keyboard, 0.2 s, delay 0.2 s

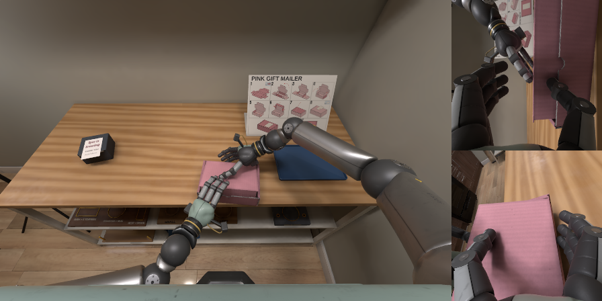R -10 629 423, -83 54 -14, 6 32 95, 101, tips 0 -61 145, 23 58 147, 0 58 147, -23 58 146. L -23 596 305, 47 18 86, -8 98 -16, 62, tips 0 42 145, 23 -38 147, 0 -38 146, -23 -38 146. Base. Camera 725, 0 78 63, 100 0 0

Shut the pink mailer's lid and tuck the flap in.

R> a1 f5 s4 i5 z2 ring 0 1 0 L> a37 r3 s6 q2 x18 thumb 0 -7 0 index 0 7 0 middle 0 6 0 ring 0 6 0
